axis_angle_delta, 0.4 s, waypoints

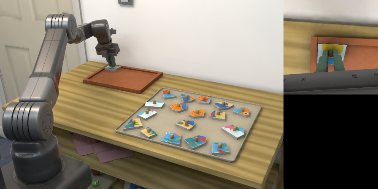R 836 264 40, 33 5 -94, 17 -99 1, 11. Base. Camera -525 -791 683, 76 49 -44, 52 -85 -5

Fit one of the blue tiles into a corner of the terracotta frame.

position: 0.0 0.0 0.0; rotation: 0.51 -0.86 0.07 0.3; gripper: 2.8
base: 0.0 0.0 0.0
